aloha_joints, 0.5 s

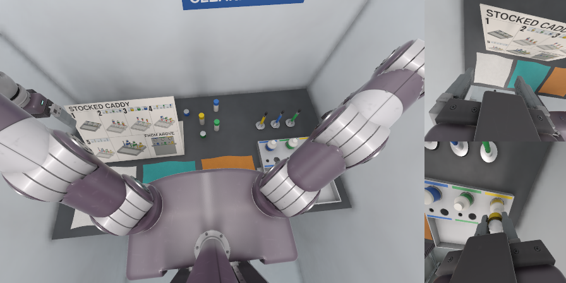R joints 52 42 16 97 1 25 -74, 307 -508 139, 0 1 -100, 36 -93 -1, 30. L joints 45 28 -10 110 0 52 -45, 337 462 342, 0 0 -100, 0 -100 0, 94. Torso joints 802. Base. Head -6 66. Camera 1 -7 855, 40 -4 -91, -10 -100 0
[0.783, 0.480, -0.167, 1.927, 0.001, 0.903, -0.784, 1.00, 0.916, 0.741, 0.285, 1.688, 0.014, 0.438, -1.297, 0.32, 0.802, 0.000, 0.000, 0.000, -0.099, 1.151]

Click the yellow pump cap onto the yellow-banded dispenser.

[0.783, 0.480, -0.167, 1.928, 0.000, 0.902, -0.783, 1.00, 0.929, 0.767, 0.287, 1.665, 0.002, 0.428, -1.277, 0.19, 0.802, 0.000, 0.000, 0.000, -0.099, 1.151]
